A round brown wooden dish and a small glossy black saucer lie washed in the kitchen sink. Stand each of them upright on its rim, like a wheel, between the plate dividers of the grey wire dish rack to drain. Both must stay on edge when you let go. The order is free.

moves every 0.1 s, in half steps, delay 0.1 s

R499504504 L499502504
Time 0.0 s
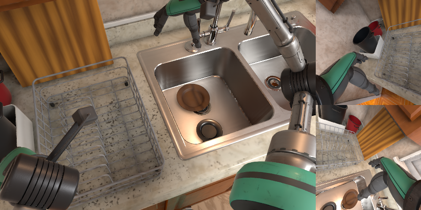C558 R512610372500600501410499544096t515488623i521606624m504606625r487607622l472604602e591622345 L444616281499600500590501457096t515512623i521394624m504394625r487393622l472396602e449590194

R494516513499496497500t500502500i500499500r500497500l500498501 L494502492
R488536526495492494500t500512503i500494502m500497500r500494500l500496502 L489502474
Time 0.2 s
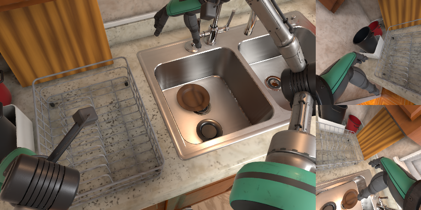C558 R512610372500600501410499544096t515488623i521606624m504606625r487607622l472604602e591622344 L444616280499600500590501457096t515512623i521394624m504394625r487393622l472396602e449590194

R481560540493484489500t500502501i500498501r500498500l500499501 L485502449
R475580553492478487500t500503501i500495501m500495500r500496500l500499501 L480500429
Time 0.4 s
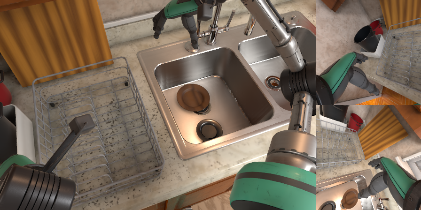C558 R511615375503600499408503540095t515494625i521603625m504605625r488602622l472601604e591622345 L443616276499600500590501457096t515512623i521394624m504394625r487393622l472396602e448590191

R476594557490476484500t500503499i500497500m500495500r500495500l500496502 L476498417
R481598555492476485500t500504500i500498500m500495500r500495500l500498501 L476500415e495518381
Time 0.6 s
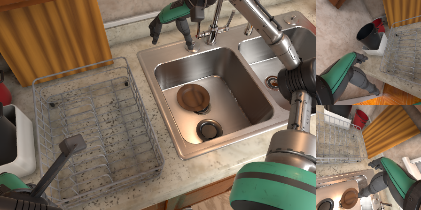C558 R508624380508600496406509532092t515493625i521599626m504602625r488601622l472602604e590621345 L441616267499600500590501457096t515512623i521394624m504394625r487393622l472396602e446592184

R489602547493476487500t500503500i500496499m500495500r500495500l500496502 L478500422e504514386
R499606542495476490500t500504500i500497498m500495500r500495500l500497501 L481500433
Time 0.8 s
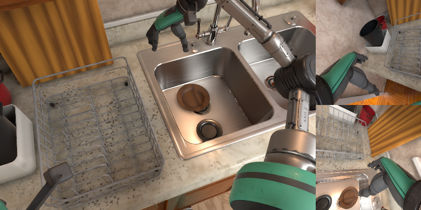C558 R507634385514599494404515523085t515497625i521595627m504599625r488598622l472597606e587619346 L439616258499600501590501457096t515512623i521394624m504394625r487393622l472396602e445593174

R512610535496478492500m500495500r500495500l500495502 L485500447
R523610528498480493500t500504500i500501499m500495500r500495500l500496502 L489500463
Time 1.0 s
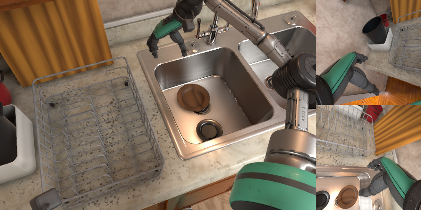C558 R508645389519598494403519515080t515499625i521592626m504596625r488594622l473594607e586619347 L437615251499600501590501457096t515512623i521394624m504394625r487393622l472396602e446594166

R529608522499482496500t500504500i500496500m500495500r500495500l500496501 L491500481
R533606516499482497500t500504500m500495500r500495500 L495502496499500497500
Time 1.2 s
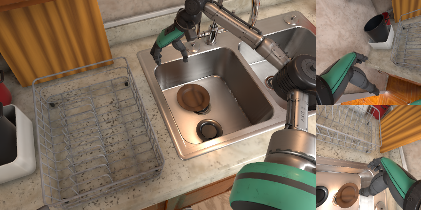C558 R511656391522598495403522508076t515502625i521593625m504593625r488591622l473591609e587621346 L436615247499600500590501457096t515512623i521394624m504394625r487393622l472396602e446596162

R536606511500482500500t500509500i500491500m500495500r500495500l500495500
R536608507500484500500t500504500i500496500m500495500r500495500l500496500
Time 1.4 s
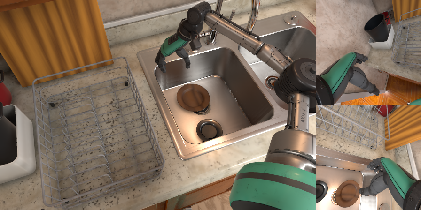C558 R515666392522597496403523501070t515504625i521588626m504590625r488588622l473588609e588623346 L436615246500600500590500457096t515512623i521394624m504394625r487393622l472396602e446596161

R532610504500484500500t500507500i500496500m500495500r500495500l500495500 L499502504
R527610502499482502500t500503500i500496500m500495500r500495500l500496500
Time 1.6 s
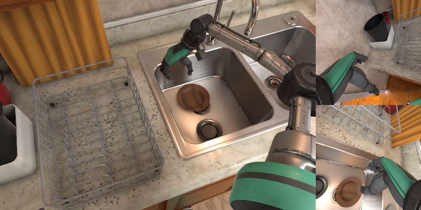C558 R519677393523597498403523496062t515508625i521585626m504586625r488585622l473585609e591626344 L436615246500600500590500457096t515512623i521394624m504394625r487393622l472396602e446596161

R518614503499482502500t500508500m500495500r500495500l500495500
R506618502502482501500t500504500i500495500m500495500r500495500l500495500
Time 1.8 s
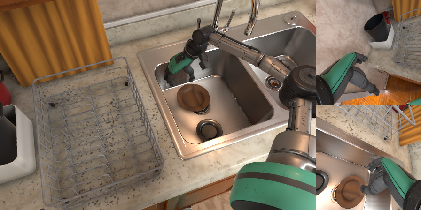C558 R522688393522597500403522490057t515511625i521582626m504583625r488582622l473582609e592628344 L436615246500600500590500457096t515512623i521394624m504394625r487393622l472396602e446596161

R494612500503484499500t500503500i500495500m500495500r500495500l500495500
R487598500501486498500t500503500i500495500m500495500r500495500
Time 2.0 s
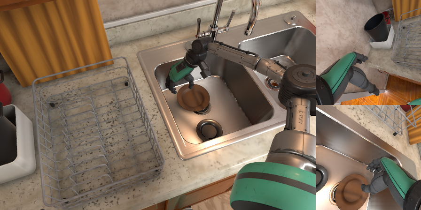C558 R523700393523597503404523484050t515515625i521580626m504580625r488579622l473579609e590627345 L436615246500600500590500457096t515512623i521394624m504394625r487393622l472396602e446596161

R487580502501488498500t500504500i500495500m500495500r500496500
R489562503503490499500t500504500m500495500
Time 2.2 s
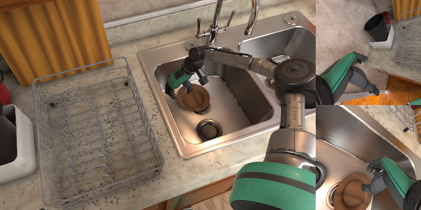C558 R522708392524597505405524480046t515516625i521576626m504577625r488576622l473576609e586624347 L436615246500600500590500457096t515512623i521394624m504394625r487393622l472396602e446596161

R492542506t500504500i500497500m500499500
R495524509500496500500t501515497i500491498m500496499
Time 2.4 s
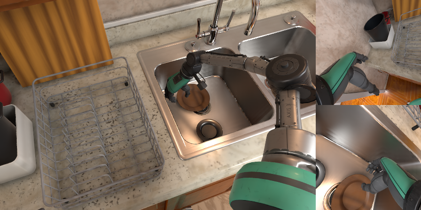C558 R521713392524597507406525477041t515519625i521574626m504574625r488574622l473576609e581622348 L436615246500600500590500457096t515512623i521394624m504394625r487393622l472396602e446596161

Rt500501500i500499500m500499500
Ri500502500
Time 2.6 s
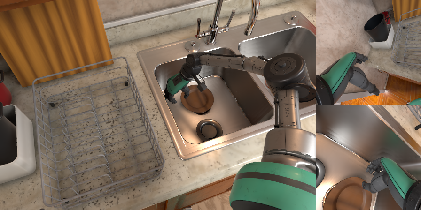C558 R521714392524597507406525476030t516526624i521569625m504573625r488574622l473576609e580622349 L436615246500600500590500457096t515512623i521394624m504394625r487393622l472396602e446596161

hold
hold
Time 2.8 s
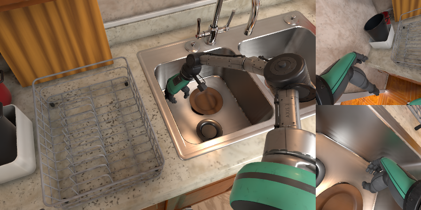C558 R521714392524597507406525476036t515522624i521572625m504573625r488574622l473576609e580622348 L436615246500600500590500457096t515512623i521394624m504394625r487393622l472396602e446596161

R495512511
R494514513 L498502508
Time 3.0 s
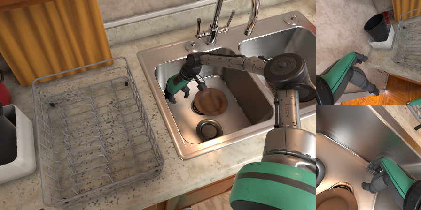C558 R521714392524597507406525476038t515521625i521573625m504573625r488574622l473576609e580622348 L436615246500600500590500457096t515512623i521394624m504394625r487393622l472396602e446596161

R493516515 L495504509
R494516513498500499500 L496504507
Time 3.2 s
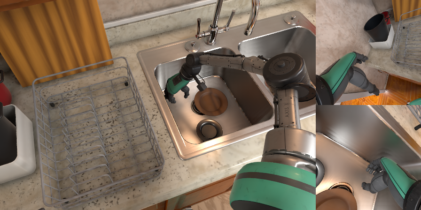C558 R521714392524597507406525476038t515520625i521573625m504573625r488574622l473576609e580621349 L436615247500600500590500457096t515512623i521394624m504394625r487393622l472396602e446596161

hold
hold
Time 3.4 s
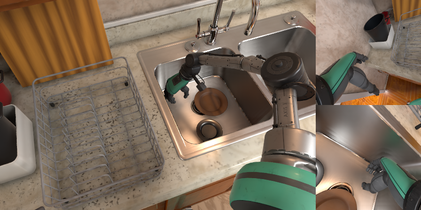C558 R520715392524597507406525476038t515520625i521573625m504573625r488574622l473576609e579621349 L436616247500600500590500457096t515512623i521394624m504394625r487393622l472396602e446596162

hold
R510500509497502501500
R527492508497506501500
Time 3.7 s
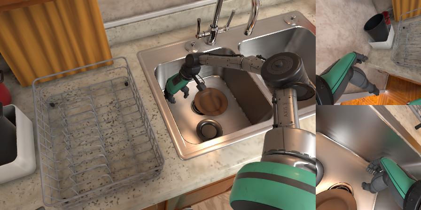C558 R520715392524597507406525476038t515520625i521573625m504573625r488574622l473576609e579621349 L436615247500600500590500457096t515512623i521394624m504394625r487393622l472396602e446596161

R546488502495512503500
R559488498496516501500
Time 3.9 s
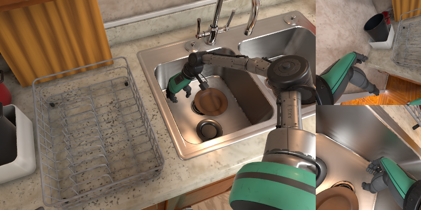C558 R524712392523597506405524478038t515520625i521573625m504573625r488574622l473576609e585624347 L436616247500600500590500457096t515512623i521394624m504394625r487393622l472396602e446596161

R563500501498516499500
R554514502499514497500
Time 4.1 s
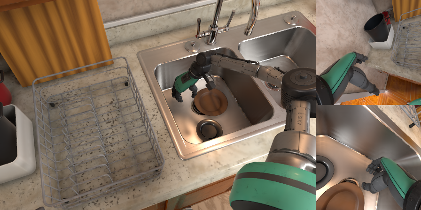C558 R530711391523597503404523483038t515520625i521573625m504573625r488574622l473576609e594632342 L436615247500600500590500457096t515512623i521394624m504394625r487393622l472396602e446596161

R533526502499510497500
R516530501498508499500
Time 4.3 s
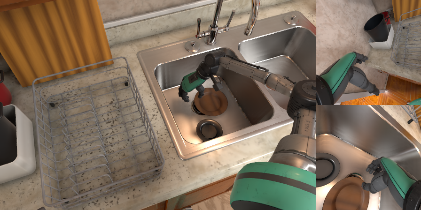C558 R537711390523597502403523489038t515520625i521573625m504573625r488574622l473576609e600636338 L436615247500600500590500457096t515512623i521394624m504394625r487393622l472396602e446596161

R505524504
hold
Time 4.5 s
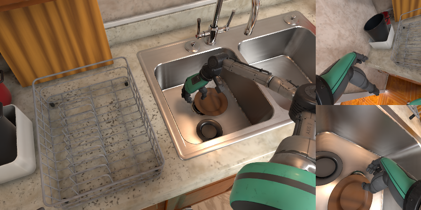C558 R539713390524597501403524492038t515520625i521573625m504573625r488574622l473576609e601638337 L436615247500600500590500457096t515512623i521394624m504394625r487393622l472396602e446596161

hold
hold
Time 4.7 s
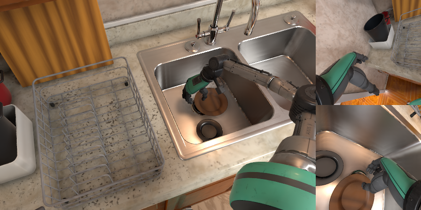C558 R540714390524597501403524492038t515520625i521573625m504573625r488574622l473576609e601638337 L436615247500600500590500457096t515512623i521394624m504394625r487393622l472396602e446596162

R500518506501498498500
R503526509
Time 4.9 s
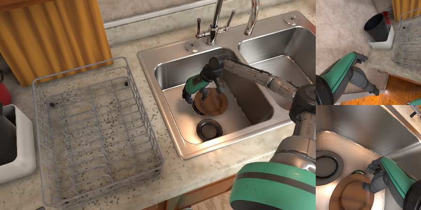C558 R540714390524597501403524492038t515520625i521573625m504573625r488574622l473576609e601638337 L436615247500600500590500457096t515512623i521394624m504394625r487393622l472396602e446596162

R503534511
R501538511e511500491
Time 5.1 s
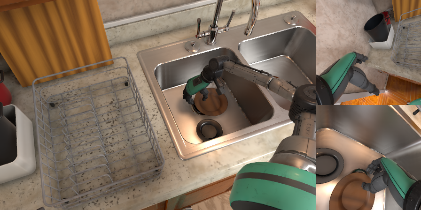C558 R541716391524597502403525492038t515520625i521573625m504573625r488574622l473576609e601638337 L436615247500600500590500457096t515512623i521394624m504394625r487393622l472396602e446596161

R498538508
R496534505500500500500
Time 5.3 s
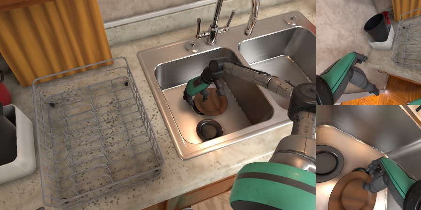C558 R542719391525597502403525492038t515520625i521573625m504573625r488574622l473576609e600638338 L436615247500600500590500457096t515512623i521394624m504394625r487393622l472396602e446596161

R494528505
R495524503
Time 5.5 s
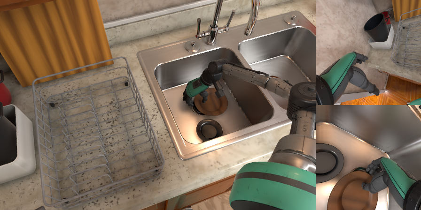C558 R541722391525597502403525492038t515520625i521573625m504573625r488574622l473576609e599637338 L436616247500600500590500457096t515512623i521394624m504394625r487393622l472396602e446596161

R494518505
hold
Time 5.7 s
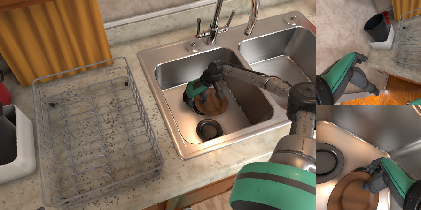C558 R541722391524597503403525493037t515520625i520572625m504573625r488574622l473576609e599638338 L436615247500600500590500457096t515512623i521394624m504394625r487393622l472396602e446596161

hold
Rt500503500i501499501m500498500r500497500l500497500
R496516505t500505499i501500500m500499500
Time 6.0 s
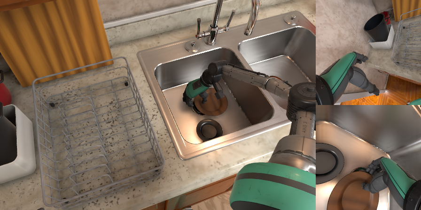C558 R541722391524597503403524493037t515520625i521572625m504573625r488574622l473576609e598638338 L436615247500600500590500457096t515512623i521394624m504394625r487393622l472396602e446596162

Rt501514497i500495499m500497499
Rt502521495i500490498m500494499
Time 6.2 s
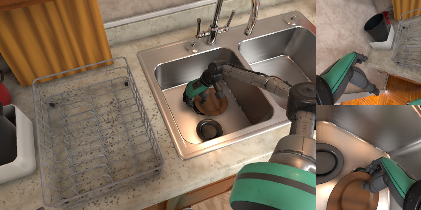C558 R541722391524597503403524493033t515524624i521571625m504572625r488572622l473574609e598638338 L436616247500600500590500457096t515512623i521394624m504394625r487393622l472396602e446596162

R496516505t500497501i500500501m500499500
Rt499490502
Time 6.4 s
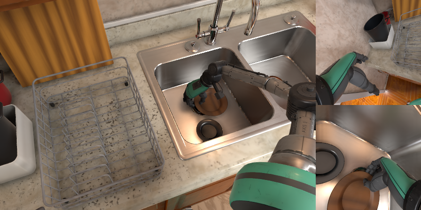C558 R541723391524597503403525493016t516536622i521565624m504568624r488571622l473573609e598638338 L436616247500600500590500457096t515512623i521394624m504394625r487393622l472396602e446596162

Rt499492502i500504501m500502501r500495500l500495500
Rt499498501i500503501m500499501r500497500l500497500
